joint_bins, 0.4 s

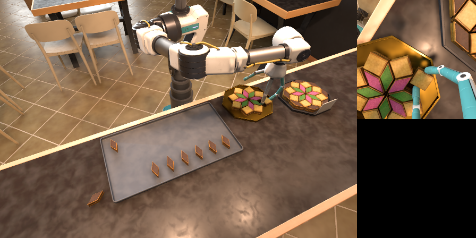R joints 110 -2 -94 75 -78 89 -107, 494 195 28, 0 0 -100, 100 6 0, 113, tips 0 -138 177, 23 13 202, -22 12 202. Torso joints 240. Base. Camera 950 -452 721, -59 26 -77, 44 90 -4

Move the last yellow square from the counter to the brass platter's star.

128 128 128 129 128 128 128 169 128 128 128 132 130 128 124 130 128 128 128 128 128
